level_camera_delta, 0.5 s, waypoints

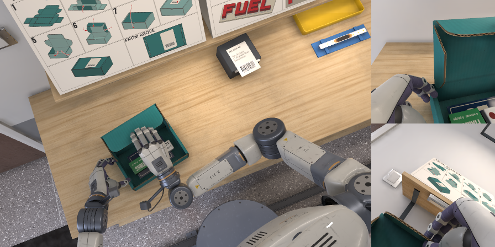R -163 1118 240, -51 37 78, -20 -93 30, 0, tips 16 38 124, 21 52 125, 4 52 126, -12 51 121, -27 54 109. L -232 1247 146, 48 81 32, 61 -5 -79, 64, tips 20 -9 125, 25 -87 125, 6 -89 125, -10 -40 65, -22 -39 58. Base. Camera 1332, -1 97 24, 100 1 0

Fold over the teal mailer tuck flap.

R506501490495501497506t500495500i500505500m500505500r500504500l500505500 L502514499497500500504t495504500i498499501m500501500r500500500l500500500 B500500500
